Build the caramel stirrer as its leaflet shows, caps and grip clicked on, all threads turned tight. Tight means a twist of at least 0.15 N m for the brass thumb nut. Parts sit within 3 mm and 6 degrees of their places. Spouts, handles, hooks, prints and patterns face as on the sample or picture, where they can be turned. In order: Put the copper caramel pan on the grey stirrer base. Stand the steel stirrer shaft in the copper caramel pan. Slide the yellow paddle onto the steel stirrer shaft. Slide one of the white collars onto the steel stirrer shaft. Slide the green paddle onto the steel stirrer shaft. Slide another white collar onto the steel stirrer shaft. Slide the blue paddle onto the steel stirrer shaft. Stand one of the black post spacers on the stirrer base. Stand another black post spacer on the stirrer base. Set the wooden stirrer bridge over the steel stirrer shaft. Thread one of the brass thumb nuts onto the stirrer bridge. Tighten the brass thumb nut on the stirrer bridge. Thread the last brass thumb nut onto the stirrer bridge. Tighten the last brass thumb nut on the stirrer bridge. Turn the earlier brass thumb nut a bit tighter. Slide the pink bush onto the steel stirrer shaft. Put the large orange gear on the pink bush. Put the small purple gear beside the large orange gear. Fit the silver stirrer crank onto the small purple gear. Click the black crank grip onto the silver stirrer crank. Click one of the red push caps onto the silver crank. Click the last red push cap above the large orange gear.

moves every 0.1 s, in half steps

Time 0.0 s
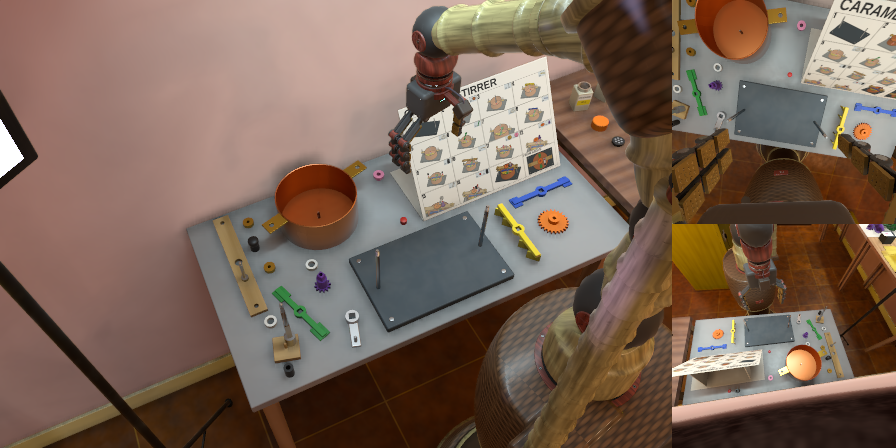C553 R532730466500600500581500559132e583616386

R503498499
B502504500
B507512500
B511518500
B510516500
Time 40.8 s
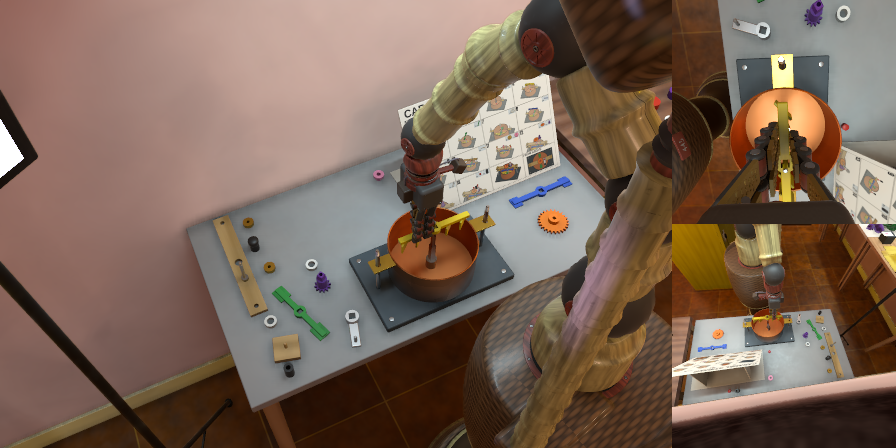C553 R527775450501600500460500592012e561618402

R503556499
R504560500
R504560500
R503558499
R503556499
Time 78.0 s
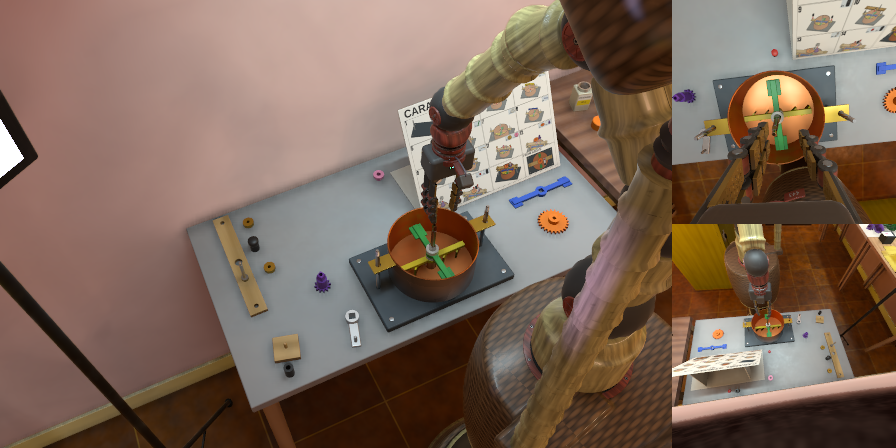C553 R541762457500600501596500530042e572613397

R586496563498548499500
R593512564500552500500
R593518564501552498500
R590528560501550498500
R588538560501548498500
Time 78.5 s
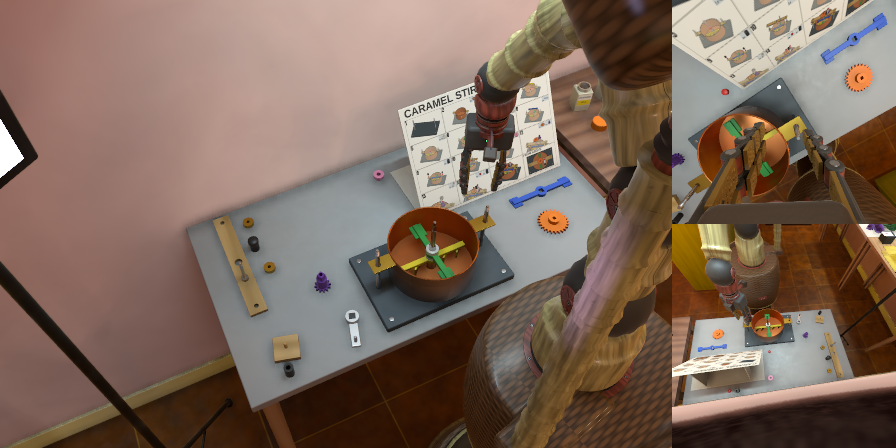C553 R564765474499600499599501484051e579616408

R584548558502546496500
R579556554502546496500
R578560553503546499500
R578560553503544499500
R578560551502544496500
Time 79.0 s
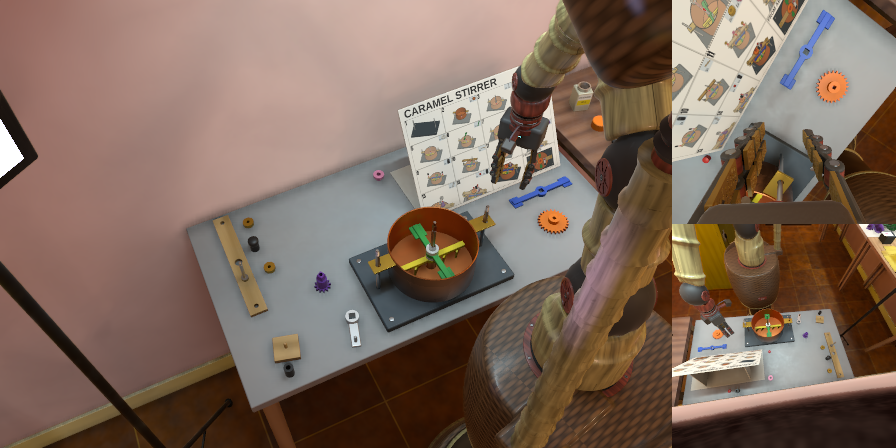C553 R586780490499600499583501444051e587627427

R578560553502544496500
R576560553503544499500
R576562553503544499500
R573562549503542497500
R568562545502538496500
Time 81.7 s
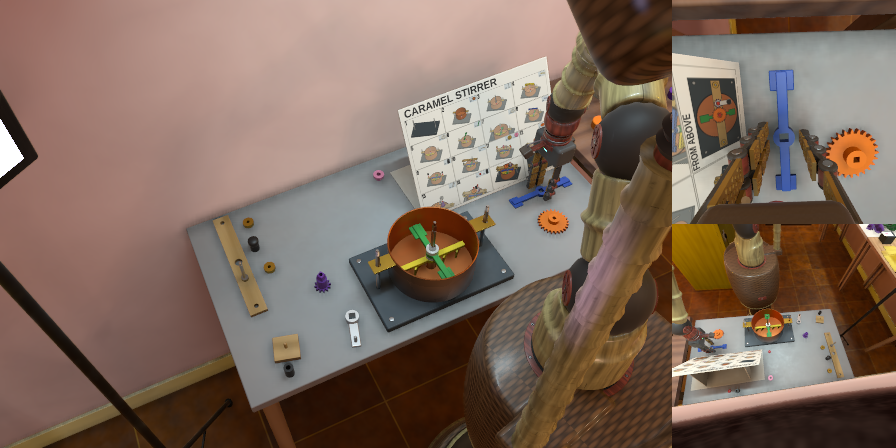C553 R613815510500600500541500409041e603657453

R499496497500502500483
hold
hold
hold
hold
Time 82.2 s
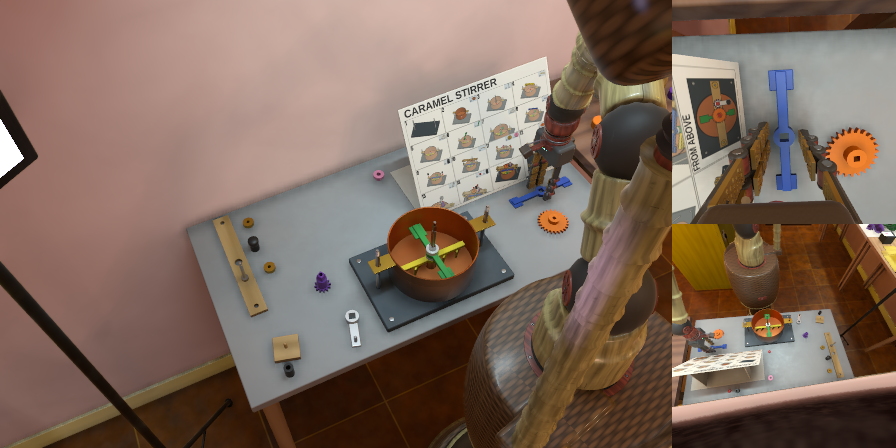C553 R613815510500600500540500408037e603657453

hold
hold
R501496498500500500493
hold
hold
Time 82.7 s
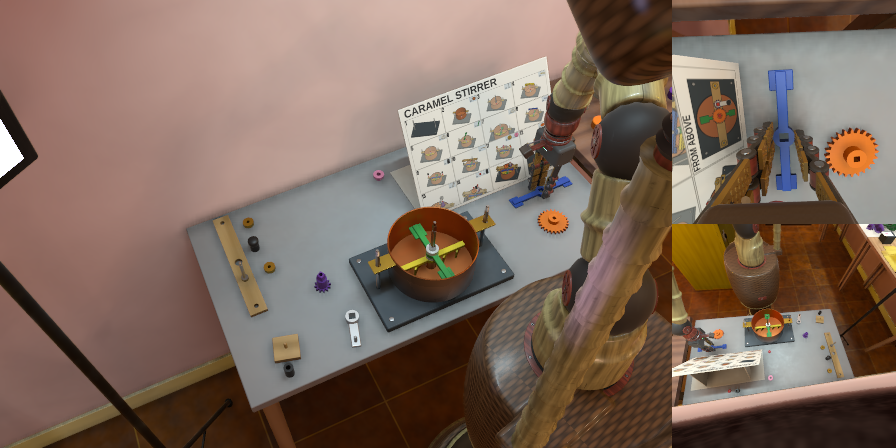C553 R613815510500600500540500408027e603657453

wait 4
R500496496
hold
hold
hold
R495482496
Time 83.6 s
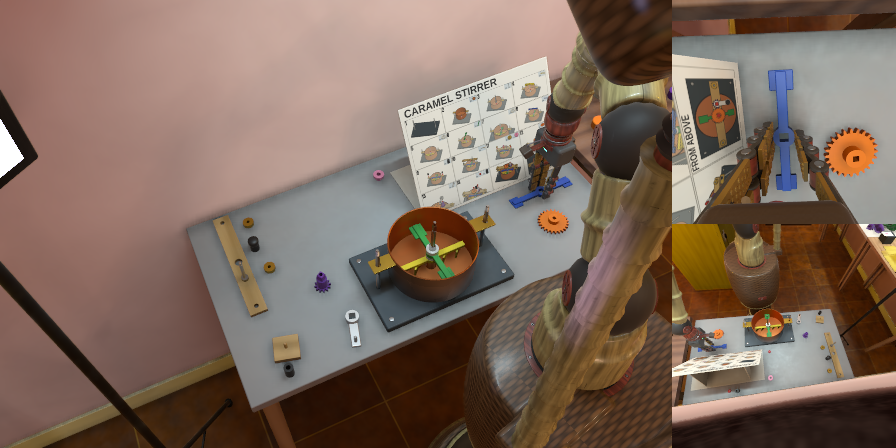C553 R613815509500600500540500408027e603657453

R490466492
R473448480
R456436465
R440428456
R432430450
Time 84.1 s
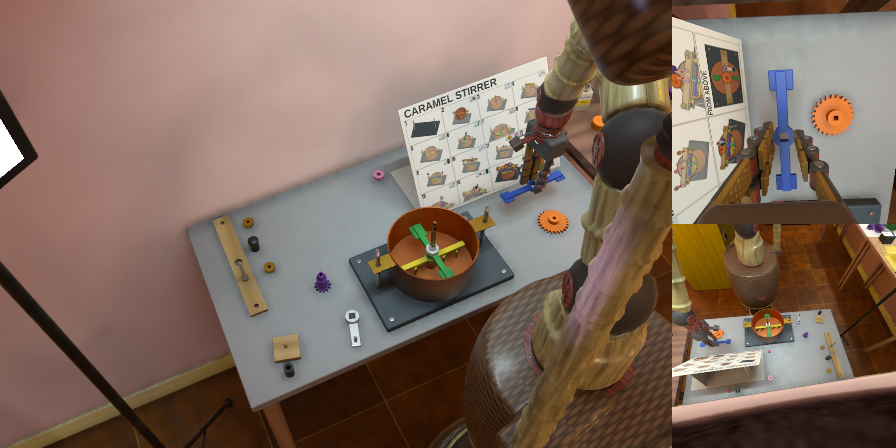C553 R604801503500600500540500408027e597645445

R428432449
R426432448
R426432448
R428432449
R428432449
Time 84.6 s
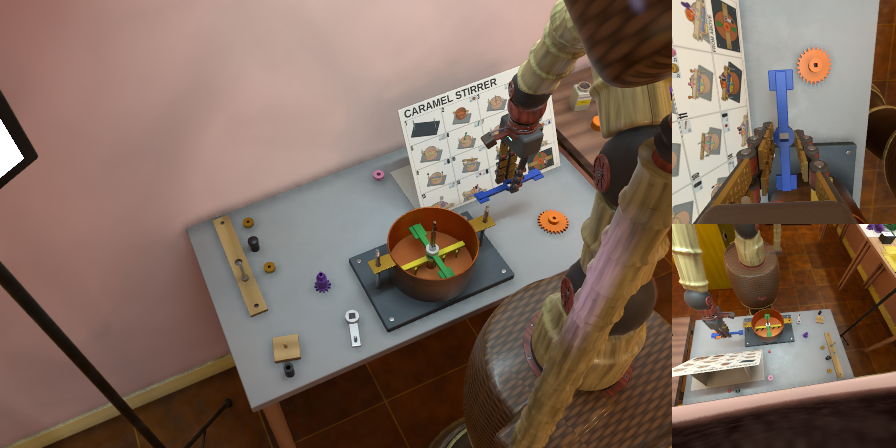C553 R582782489501600501540500408027e586629429

R427432446
R426432448
R424436447
R421444446499502502500
R419452443
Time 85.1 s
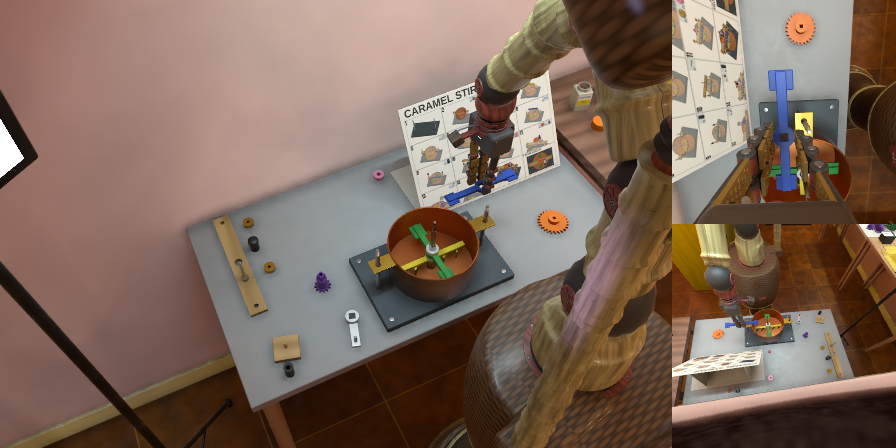C553 R562766475501600501539501408027e578617410

R416460440
R415470439
R414480441
R421486446
R441490459
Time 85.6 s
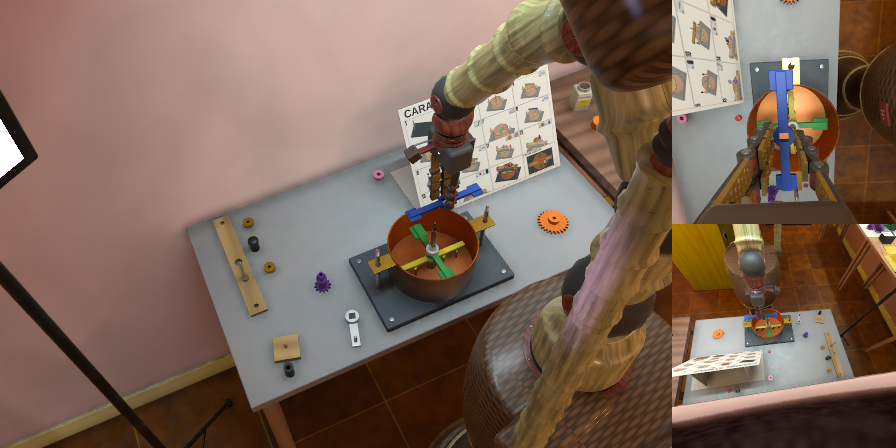C553 R539760460501600501539501408027e572613398

R464492472
R484496487
hold
hold
hold
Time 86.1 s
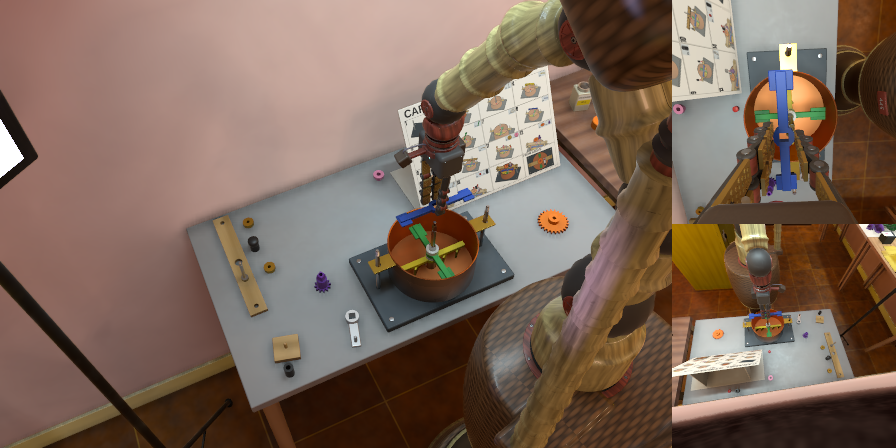C553 R536760457500600500539500408027e571613397

R503496499
hold
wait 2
R504498500
hold
R504498500
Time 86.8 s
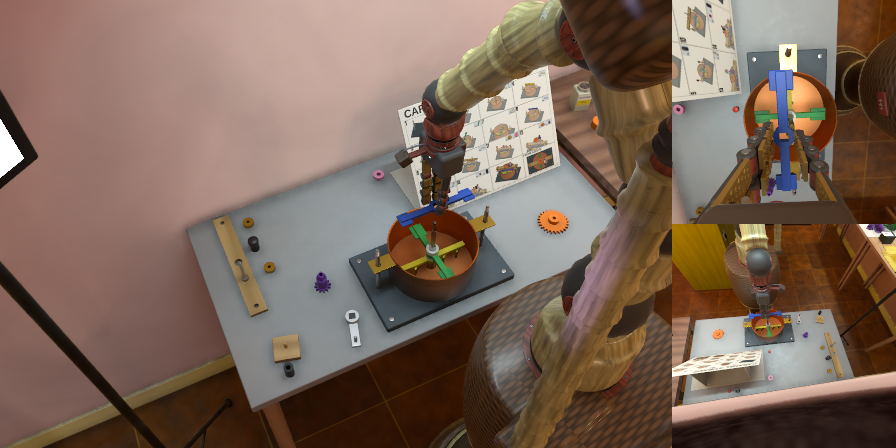C553 R536760457500600500539500408027e571613397

hold
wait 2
R502502494
R500506489500502500500
R499514482
R499518480500504500500
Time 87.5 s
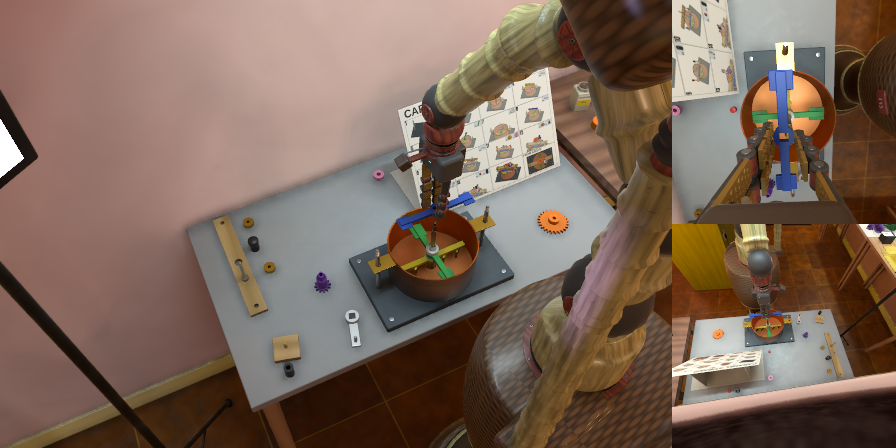C553 R536762456500600500539500408027e570613397

R500520483
R501520492
R503526497499500502500
R503532499
R503540499
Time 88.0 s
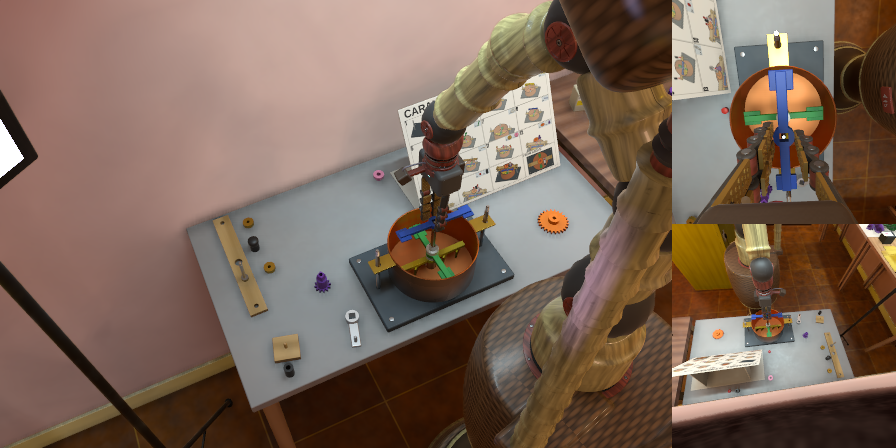C553 R536770453500600499537500407027e568616401

R503550499
R503556499
R503558499
R503554499
R503546499
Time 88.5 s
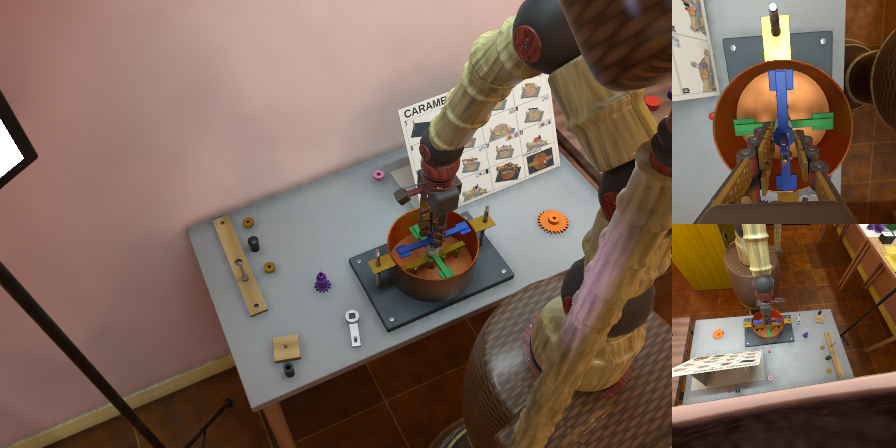C553 R535786453500600499537499407027e561624411

R503532497
R503520497502498501500
R503510499
R503506499500496500500
hold
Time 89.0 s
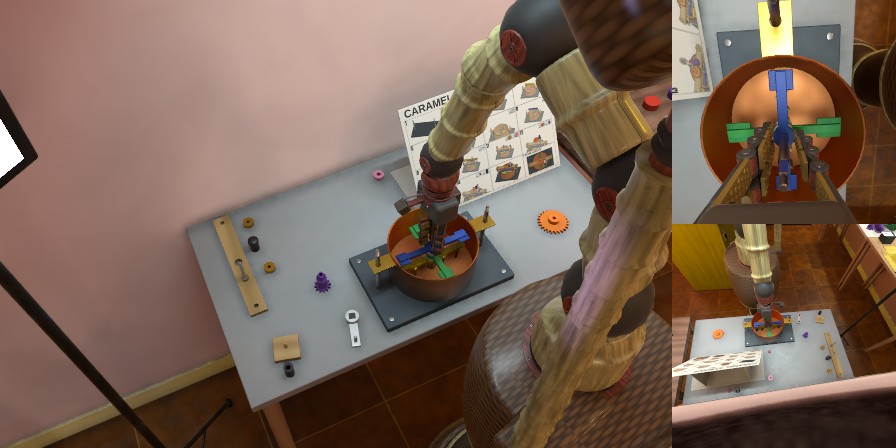C553 R536792453499600500538500408027e559628415

R502500501
R503500499
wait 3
R503498499500500500513
hold
hold
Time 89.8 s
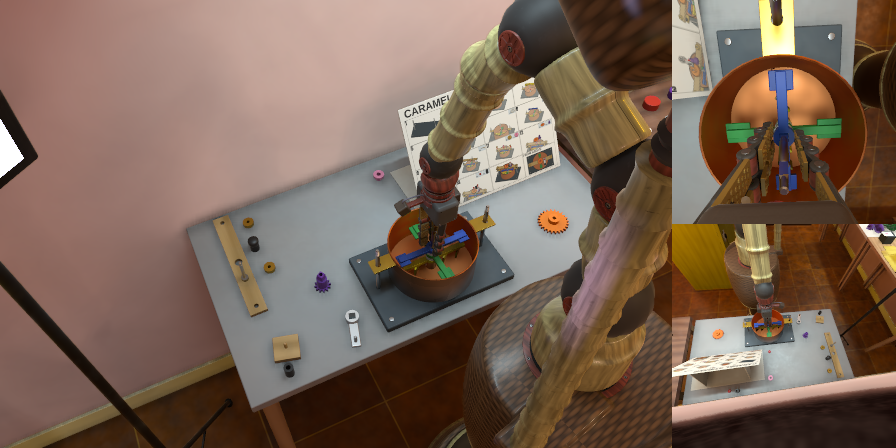C553 R536792453500600500539500408027e559628415

hold
hold
hold
R502496501
hold
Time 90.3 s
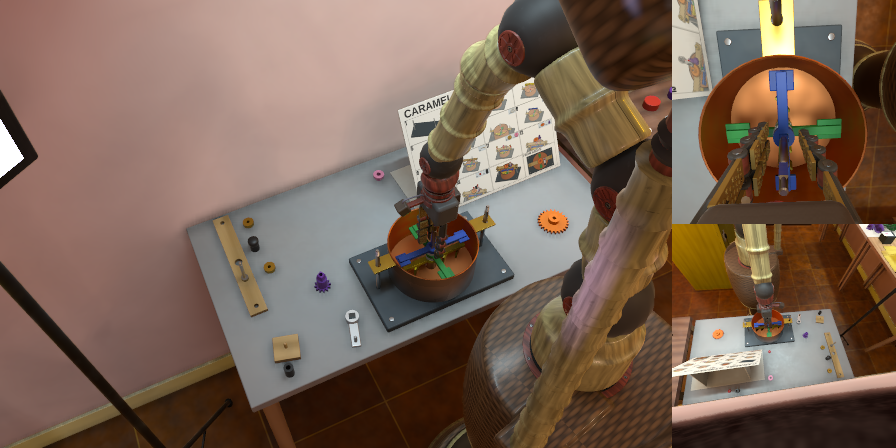C553 R536792453500600500539500408040e559628415

hold
hold
R503482499
R503462499
R503432499
R502410501
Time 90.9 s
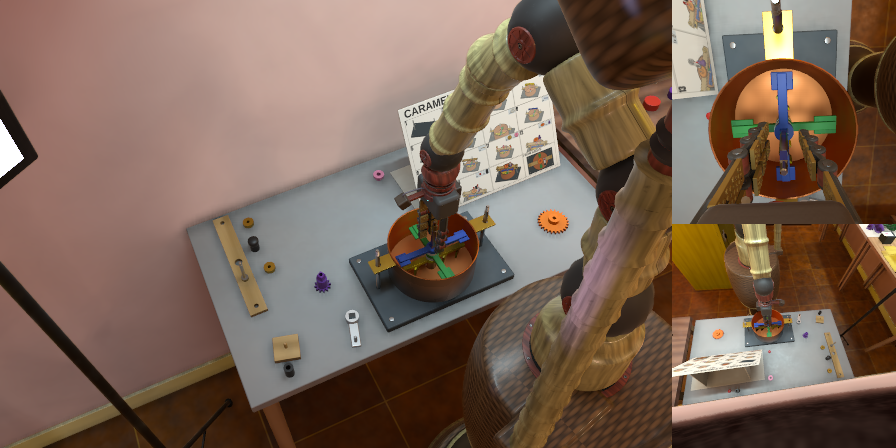C553 R536785453500600500539500408040e562624410

R503398508
R505402519499500497503
R506420548
R508440577
R511456595
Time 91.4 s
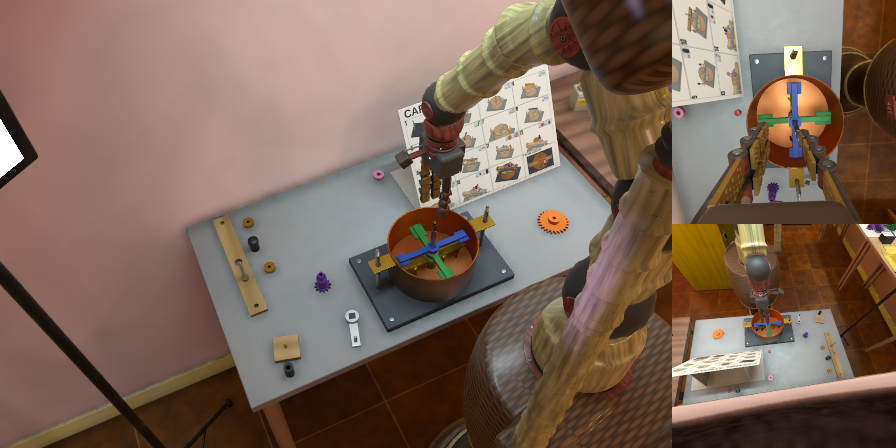C553 R537762463500600500539500408042e569615402

R514460603500500500500
R516462604
R515462601
R515460601
R514462603
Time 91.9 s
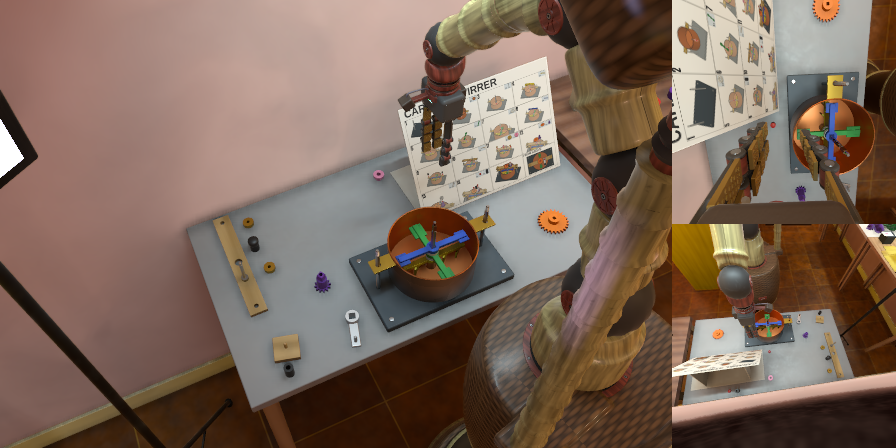C553 R540752491500600499539499408043e570618414

R512462602
R512464602
R513470605
R513478605
R513488605502500501500
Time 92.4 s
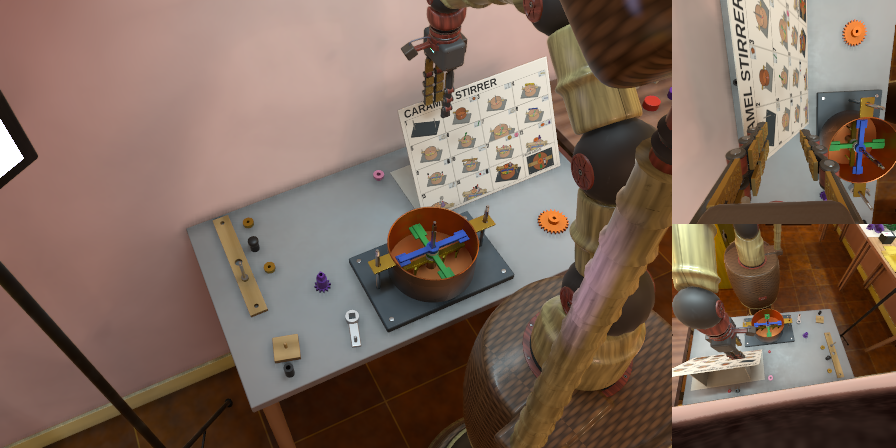C553 R543745517500600499539499408043e569626431

R513494607
R513498605
R513504600
R510524582
R507548561
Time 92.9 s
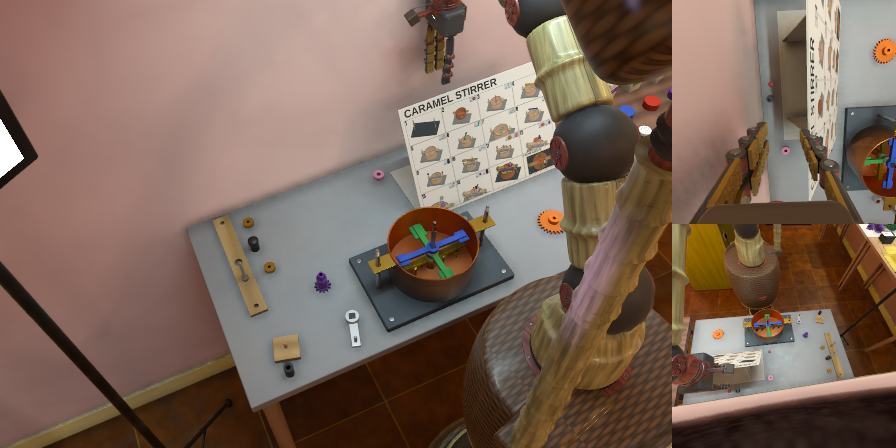C553 R547746548500600499539499408043e569643451

R503572534
R500584515
R500570504
R500546500
R498520499
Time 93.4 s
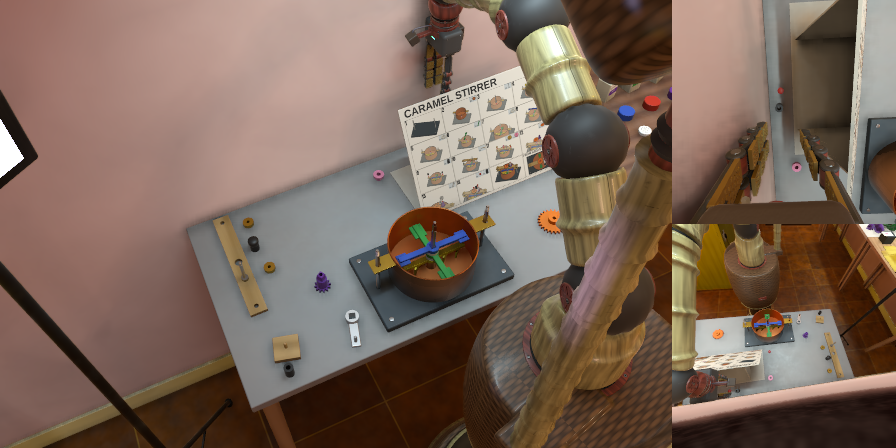C553 R548764554499600501539501408043e569654458

hold
hold
hold
R502500494498500499492
R504506491
